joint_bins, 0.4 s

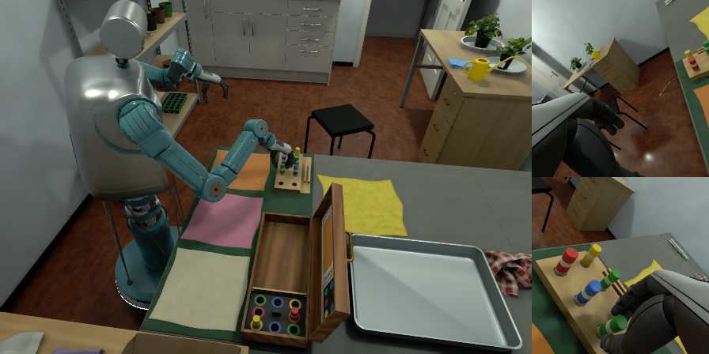R joints 34 12 -25 99 -3 -90 41, 562 -195 65, 0 -1 -100, 95 -32 0, 28, tips 15 25 125, 22 68 126, 4 68 125. L joints 50 37 -38 144 32 -114 58, 426 173 227, 9 0 -100, -100 4 -9, 70, tips 15 -4 125, 21 -89 126, 4 -89 125. Torso joints 271. Base. Camera 32 -1121 927, 34 68 -66, 90 -44 0

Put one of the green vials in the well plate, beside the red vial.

128 129 130 127 130 130 127 44 129 133 128 127 123 128 128 124 128 128 128 128 128 128 128 128 186 128 128 128 128 128 128 128 128 128 128 128 128 128
